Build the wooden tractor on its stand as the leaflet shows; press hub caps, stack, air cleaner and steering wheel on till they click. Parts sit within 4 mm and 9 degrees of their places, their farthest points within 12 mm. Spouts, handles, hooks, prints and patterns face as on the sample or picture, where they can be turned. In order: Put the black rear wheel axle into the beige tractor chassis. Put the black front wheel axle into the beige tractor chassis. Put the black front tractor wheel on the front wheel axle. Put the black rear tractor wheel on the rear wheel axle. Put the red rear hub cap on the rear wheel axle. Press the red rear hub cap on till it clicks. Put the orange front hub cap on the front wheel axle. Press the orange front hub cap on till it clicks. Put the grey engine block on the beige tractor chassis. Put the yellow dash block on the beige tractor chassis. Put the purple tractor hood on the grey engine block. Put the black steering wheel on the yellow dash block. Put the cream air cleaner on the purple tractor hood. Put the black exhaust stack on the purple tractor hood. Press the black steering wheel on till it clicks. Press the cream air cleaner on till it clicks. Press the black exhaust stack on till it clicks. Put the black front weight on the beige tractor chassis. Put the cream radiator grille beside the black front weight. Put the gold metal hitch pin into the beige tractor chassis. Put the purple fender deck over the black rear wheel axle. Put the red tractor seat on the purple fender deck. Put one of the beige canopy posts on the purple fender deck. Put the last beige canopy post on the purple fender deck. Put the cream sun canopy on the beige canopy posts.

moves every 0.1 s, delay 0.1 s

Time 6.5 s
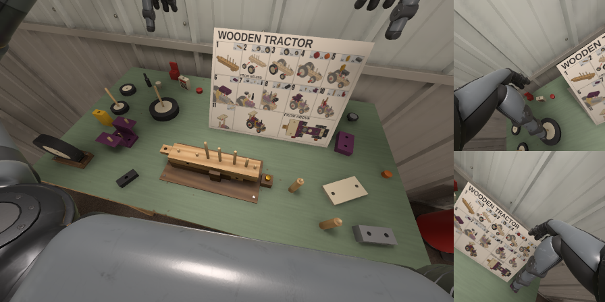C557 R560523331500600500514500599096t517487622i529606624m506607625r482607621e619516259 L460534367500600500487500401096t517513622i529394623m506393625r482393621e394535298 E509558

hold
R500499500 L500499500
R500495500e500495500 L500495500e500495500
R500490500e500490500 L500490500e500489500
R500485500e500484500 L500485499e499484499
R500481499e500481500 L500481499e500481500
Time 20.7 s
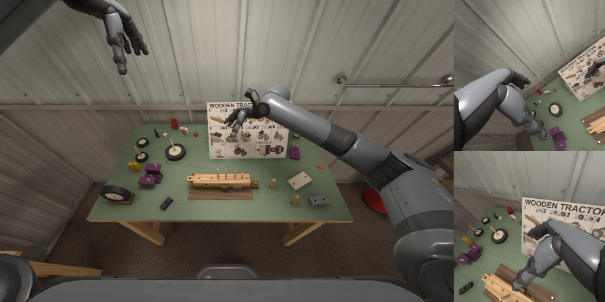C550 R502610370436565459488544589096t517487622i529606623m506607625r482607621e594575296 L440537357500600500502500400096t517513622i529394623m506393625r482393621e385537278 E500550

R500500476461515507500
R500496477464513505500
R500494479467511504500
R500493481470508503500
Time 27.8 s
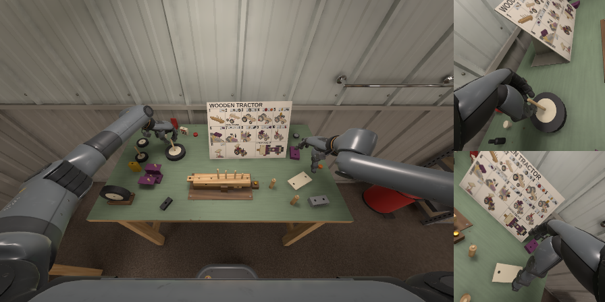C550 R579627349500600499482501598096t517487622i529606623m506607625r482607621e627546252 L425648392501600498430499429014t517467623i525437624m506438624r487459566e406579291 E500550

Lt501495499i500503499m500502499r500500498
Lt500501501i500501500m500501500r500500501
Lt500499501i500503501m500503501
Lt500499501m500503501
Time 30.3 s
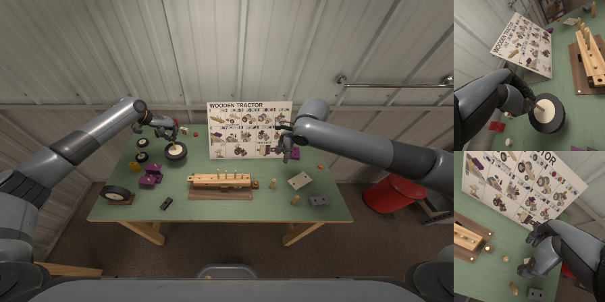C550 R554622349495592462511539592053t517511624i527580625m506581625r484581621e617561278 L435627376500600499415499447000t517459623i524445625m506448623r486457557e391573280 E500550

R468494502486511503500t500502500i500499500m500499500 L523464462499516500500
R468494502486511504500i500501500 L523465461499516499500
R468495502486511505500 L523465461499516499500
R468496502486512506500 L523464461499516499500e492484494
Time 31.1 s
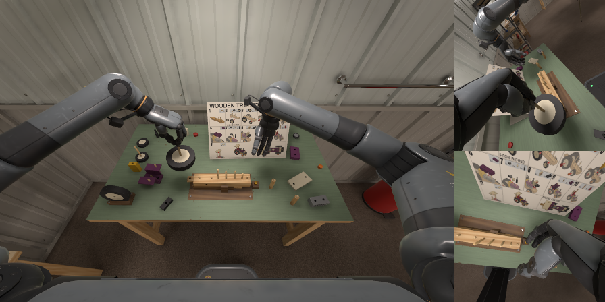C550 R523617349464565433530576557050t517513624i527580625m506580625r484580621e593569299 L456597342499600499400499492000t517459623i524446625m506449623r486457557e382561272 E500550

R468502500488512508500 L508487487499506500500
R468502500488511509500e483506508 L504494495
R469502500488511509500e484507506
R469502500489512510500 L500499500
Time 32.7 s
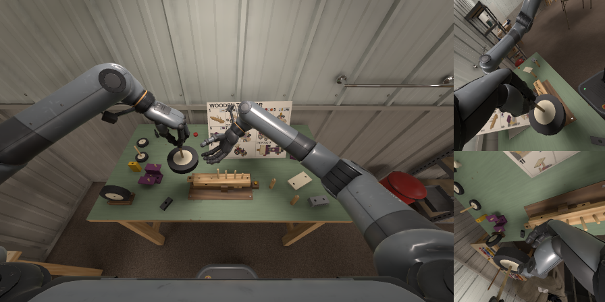C550 R477617349414499450499600499050t517513624i527580625m506580625r484580621e574586300 L459592338499600498400499499000t517459623i524446625m506450623r486457557e382560272 E500550

hold
hold
R498500499501500501500
R495501498502500501500
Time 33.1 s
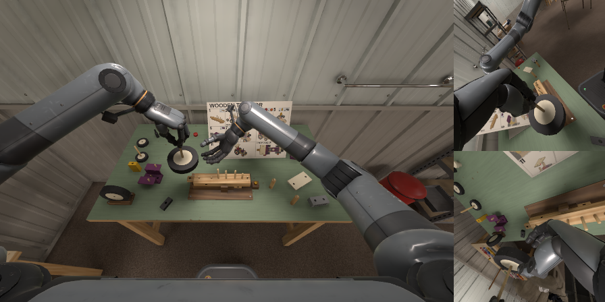C550 R477617349413499450499600499050t517513624i527580625m506580625r484580621e574586299 L459593338499600498400499499000t517459623i524446625m506450623r486457557e382560272 E500550

R491501496503500503500
R488501495503500504500
R486500494503500503500
R485500492502500502500
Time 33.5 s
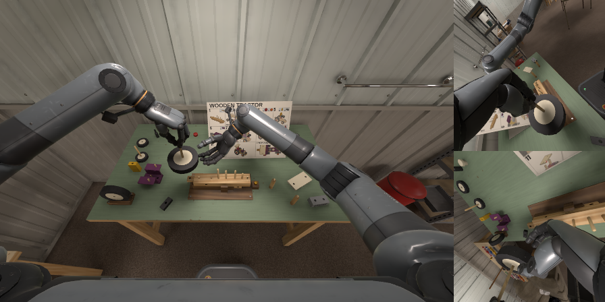C550 R473617348414497450494600503050t517513624i527580625m506580625r484580621e573588298 L459593338499600498400499499000t517459623i524446625m506450623r486457557e382560272 E500550

R485500491
R486500492
R490499494
R494499496
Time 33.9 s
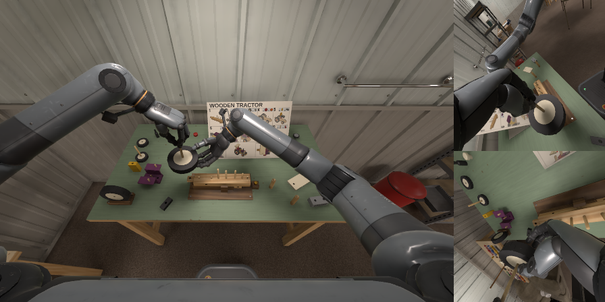C550 R468617345414496450493600505050t517513624i527580625m506580625r484580621e572589298 L459593338499600498400499499000t517459623i524446625m506450623r486457557e382560272 E500550

hold
hold
Rt500503500i500497500m500497500r500497500
R500500500t500508500i499492500m500491500r501492500
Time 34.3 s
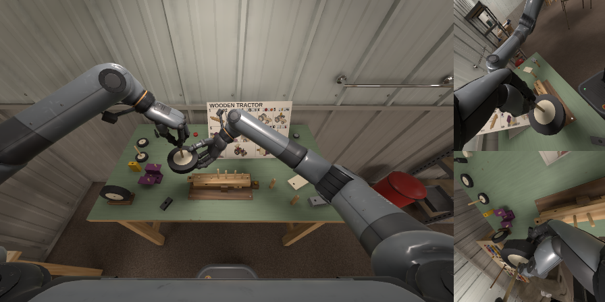C550 R466617343414496450493600504050t517513624i527580625m506580625r484580621e571589298 L459593338499600498400499499000t517459623i524446625m506450623r486457557e382560272 E500550

Rt500512500i499488500m500488500r501488500
Rt500511500i499488500m500488500r501488500
Rt500511500i499492500r501489500
Rt500504500i499494500m500495500r501494500
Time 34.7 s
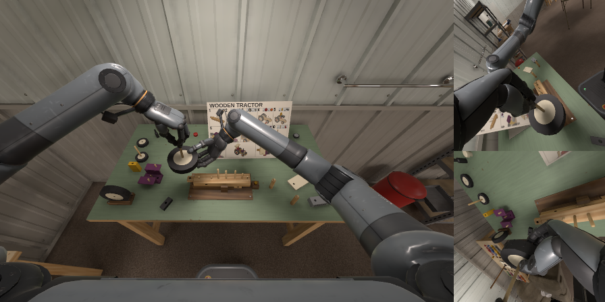C550 R466617344414496450493600504028t517524624i525568625m506568625r485569621e571589298 L459593338499600498400499499000t517459623i524446625m506450623r486457557e382560272 E500550

Rt500504498i500496499m500498499r500495500
Rt501517494i499490496m500495497r500496499
Rt503529489i499485494m500493496r500495498
Rt503531488i499485494m500493497r500494498
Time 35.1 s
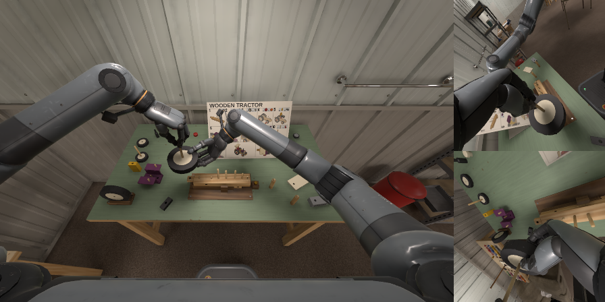C550 R466617344414496450493600505022t517526623i525564624m506564624r486563622e571589298 L459592338499600498400499499000t517459623i524446625m506450623r486457557e382560272 E500550

Rt504531488i499484494m500492497
Ri499483494r500495498
hold
hold
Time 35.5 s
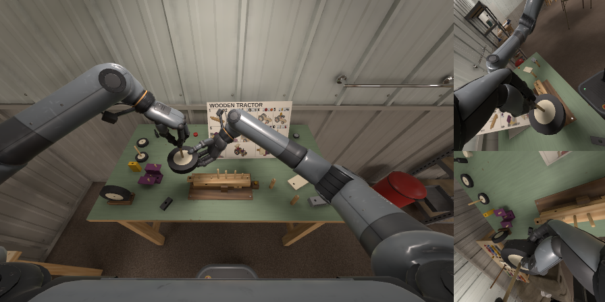C550 R466617343414496450493600505020t517527623i525564624m506564624r486563621e571589298 L459593338499600498400499499000t517459623i524446625m506450623r486457557e382560272 E500550

hold
Lt501496498i500503498m500499499r500501502
L500498500t500504500i500496499m500492501r500502506
Lt500510501i501490500m500488501r500502508
Lt500511501i501492500m500489502
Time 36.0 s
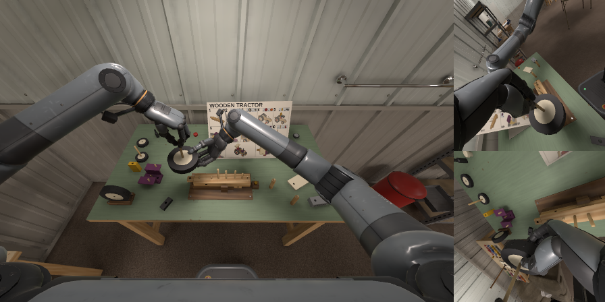C550 R466617344414496450493600505020t517528623i525564624m506564624r486563621e571589298 L459592338499600498400499499004t517463623i525441625m506443624r487460562e382560272 E500550

Lm500493501r500500504
R500501500 L500497499t500503500i500499500m500498500
R500502500 L500493499
R500504500500499500500 L498484500
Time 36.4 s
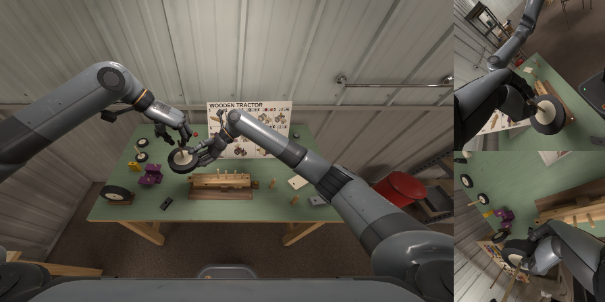C550 R466618344414497450493600505020t517528623i525564624m506564624r486563621e571590298 L459591338499600498400499499017t517470623i525436625m506436624r487460566e382560272 E500550

R501505500501499499500 L493477501500499500500
R503501504504497496500 L479479504500495500500
R506495508508494492500 L466485508500492500500
R506490511511493489500 L458494509500491500500e488486478
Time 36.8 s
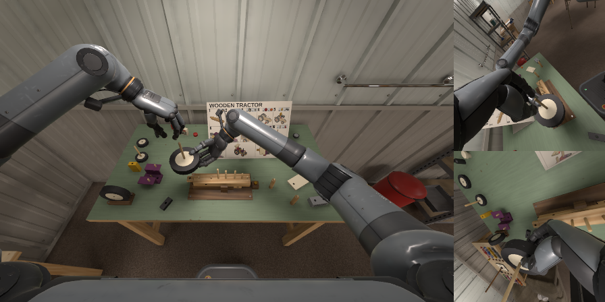C550 R467619345416505446499599511020t517528623i525564624m506564624r486563621e569587300 L450582339499600498400499492017t517470623i525436625m506437624r487459566e379556269 E500550

R507489513512492489500 L458504509501491500500
R507488513513492489500 L461513508501492500500
R508488512513492490500 L466522507500493500500
R508488512514492490500 L471531507500493500500
